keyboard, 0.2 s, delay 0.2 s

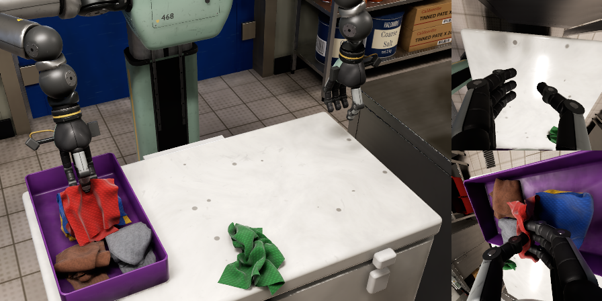R -308 801 936, 18 90 -39, -39 43 82, 0, tips 0 -5 143, 23 4 145, 0 13 148, -23 5 145. L 303 787 1218, 1 100 0, 42 0 -91, 35, tips 0 27 145, 23 -26 146, 0 -26 147, -23 -26 147. Base. Camera 1780, 0 60 80, 100 0 0

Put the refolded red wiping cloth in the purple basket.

R> a4 f9 w9 x1
